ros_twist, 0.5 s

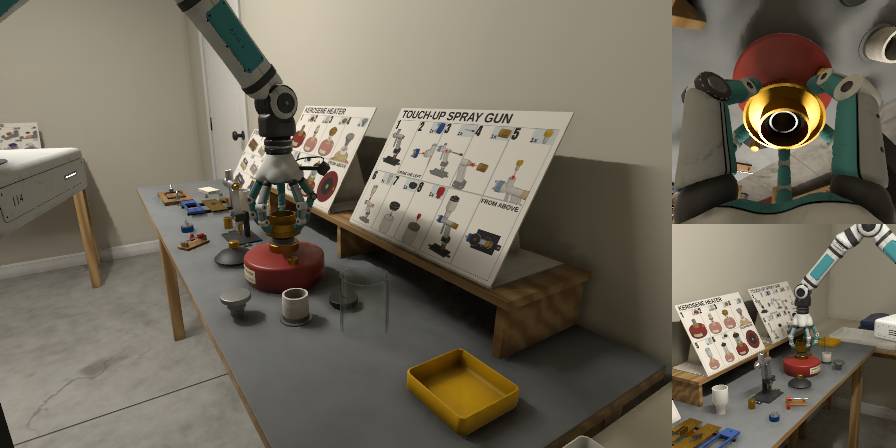R 535 232 141, 0 -1 -100, -98 -21 0, 90, tips 0 -53 146, 51 -17 146, 32 43 146, -31 43 146, -50 -16 146. Camera 454 -646 402, 22 93 -30, 97 -23 -1

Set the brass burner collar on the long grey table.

twist: {linear: {x: -0.010, y: -0.044, z: 0.105}, angular: {x: 0.01, y: 0.00, z: -0.28}}
gripper: {position: 0.076}
thumb: {thumb_x: 0.000, thumb_y: 0.000, thumb_z: 0.000}
index: {index_x: 0.000, index_y: 0.000, index_z: 0.000}
middle: {middle_x: 0.000, middle_y: 0.000, middle_z: 0.000}
ring: {ring_x: 0.000, ring_y: 0.000, ring_z: 0.000}
little: {little_x: 0.000, little_y: 0.000, little_z: 0.000}
